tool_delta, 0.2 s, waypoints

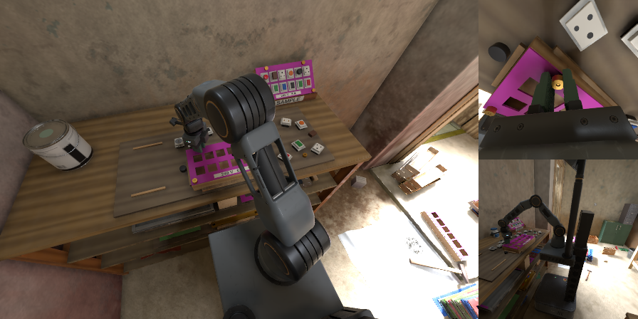R -165 600 484, 0 100 0, 32 0 95, 17. Base. Camera 677, 0 82 57, 100 0 0

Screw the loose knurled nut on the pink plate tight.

R501500500501499608483 B500500500
